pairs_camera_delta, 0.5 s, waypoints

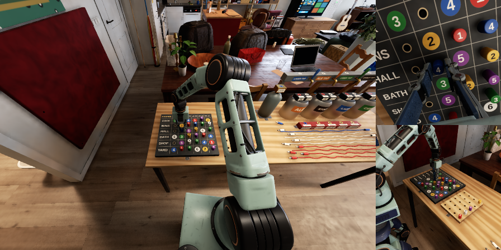R -43 25 873, 1 64 77, 100 -2 1, 27. Base. Camera 1535, 0 -64 -77

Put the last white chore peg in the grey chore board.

position x=+8 y=-23 z=-28 rotation rx=+0.0 ry=+0.1 rz=-0.1 grip=+9 | base forward=+0 left=+0 turn_left=+0.0
